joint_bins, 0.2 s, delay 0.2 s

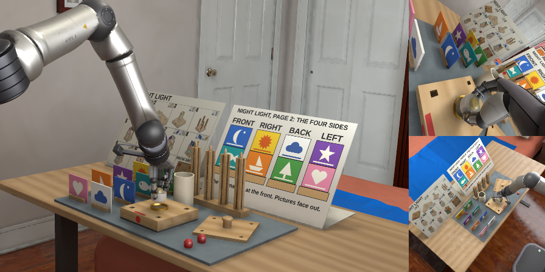R joints 116 -7 -9 96 -52 26 42, 551 -132 81, 0 0 -100, 94 35 0, 32, tips 13 16 104, 20 61 105, 6 61 105, -8 36 47. Torso joints 825. Base. Camera -533 -1108 526, 78 60 -20, 62 -79 4

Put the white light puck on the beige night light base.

128 128 128 128 128 128 128 54 128 128 128 128 128 128 128 128 128 128 128 128 128 128 128 128
